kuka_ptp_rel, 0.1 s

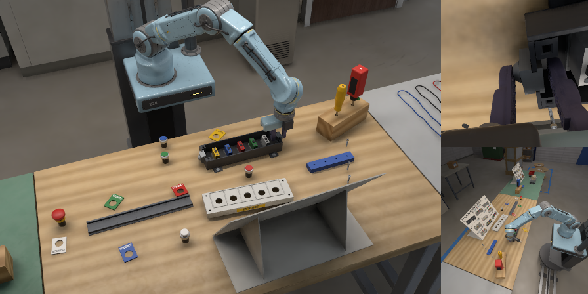R joints -29 52 3 75 -20 62 15, 600 317 35, 0 0 -100, 0 -100 0, 29. Torso joints 507. Base. Camera 1671 -258 1170, -67 22 -70, 33 94 -2

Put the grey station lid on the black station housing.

PTP_REL {A1 0.01, A2 -0.90, A3 -0.05, A4 -0.26, A5 -0.32, A6 1.38, A7 -0.55}
